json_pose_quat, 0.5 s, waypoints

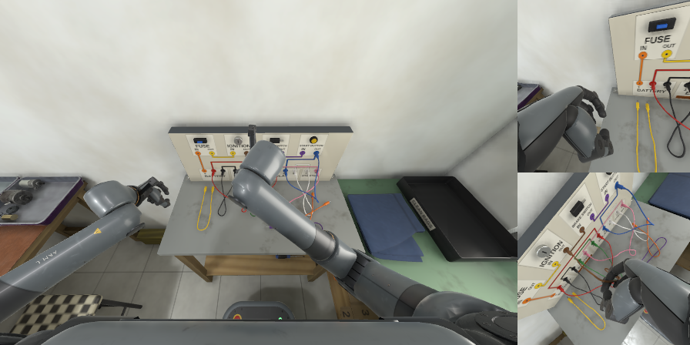R 480 67 273, 30 75 -58, 32 -66 -69, 0, tips 17 50 105, 25 59 108, 6 45 63, -14 42 56. L 469 331 167, 13 -36 -92, -81 -57 11, 10, tips 17 -28 108, 26 -65 109, 6 -44 75, -13 -40 67. Base. Head 0 49. Camera 128 0 699, 66 0 -75, 0 -100 0
{"right": {"position": [0.480, 0.067, 0.273], "rotation": [0.407, -0.886, -0.083, -0.208], "gripper": 0.000, "thumb": [0.017, 0.050, 0.105], "index": [0.025, 0.059, 0.108], "middle": [0.006, 0.045, 0.063], "ring": [-0.014, 0.042, 0.056]}, "left": {"position": [0.469, 0.331, 0.167], "rotation": [0.134, 0.875, -0.443, 0.142], "gripper": 0.010, "thumb": [0.017, -0.028, 0.108], "index": [0.026, -0.065, 0.109], "middle": [0.006, -0.044, 0.075], "ring": [-0.013, -0.040, 0.067]}, "base": [0.000, 0.000, 0.000], "head": [0.002, 0.850]}

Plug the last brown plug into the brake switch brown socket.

{"right": {"position": [0.462, 0.093, 0.259], "rotation": [0.403, -0.887, -0.083, -0.208], "thumb": [0.019, 0.054, 0.103], "index": [0.024, 0.053, 0.105], "ring": [-0.013, 0.042, 0.057]}, "left": {"position": [0.470, 0.331, 0.167], "rotation": [0.135, 0.875, -0.443, 0.142], "thumb": [0.017, -0.027, 0.108], "index": [0.025, -0.065, 0.109], "middle": [0.006, -0.044, 0.074], "ring": [-0.013, -0.041, 0.067]}, "base": [0.000, 0.000, 0.001], "head": [0.004, 0.851]}
